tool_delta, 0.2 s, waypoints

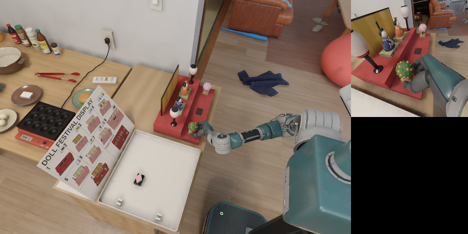R 139 953 610, -67 71 22, 32 1 95, 17, tips 15 25 124, 15 68 125, 6 45 62, -10 42 56, -22 42 51. Base. Camera 1004, 4 81 59, 100 -5 0

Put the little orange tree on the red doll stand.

R496501503500500500485t501517495i502483495m500500500r500499501l500500500
